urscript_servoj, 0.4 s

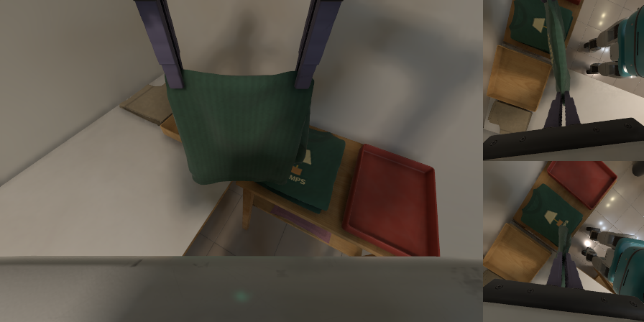R joints 115 27 -84 89 -66 107 157, 433 -105 1186, -1 0 -100, -100 0 1, 7. L joints 121 28 -92 90 -62 102 -25, 432 113 1186, 0 0 -100, -100 -1 0, 7. Torso joints 403. Base. Head 0 56. Camera 141 0 1360, 56 0 -83, 0 -100 0
servoj([2.0129, 0.4637, -1.4705, 1.5619, -1.1574, 1.8608, 2.7489]) # right
rq_move(240) # right
servoj([2.1129, 0.4915, -1.6058, 1.5778, -1.0823, 1.7827, -0.4341]) # left
rq_move(240) # left
set_torso([0.403])
set_base([0.000, 0.000, 0.0000])
set_head([0.0016, 0.9787])

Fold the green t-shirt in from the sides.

servoj([2.0146, 0.4669, -1.4687, 1.5683, -1.1566, 1.8597, 2.7519]) # right
rq_move(239) # right
servoj([2.1151, 0.4911, -1.6052, 1.5801, -1.0809, 1.7840, -0.4304]) # left
set_base([-0.004, -0.001, 0.2543])
set_head([0.0032, 0.9768])
